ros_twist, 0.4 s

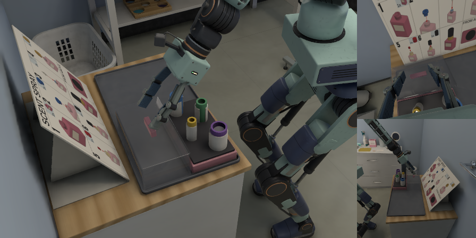R 553 259 147, 60 16 -78, 25 -97 0, 74. Camera 560 975 803, -7 -72 -69, -99 13 -3

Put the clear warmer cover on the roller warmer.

twist: {linear: {x: 0.003, y: -0.001, z: -0.062}, angular: {x: 0.00, y: 0.00, z: 0.00}}
gripper: {position: 0.074}
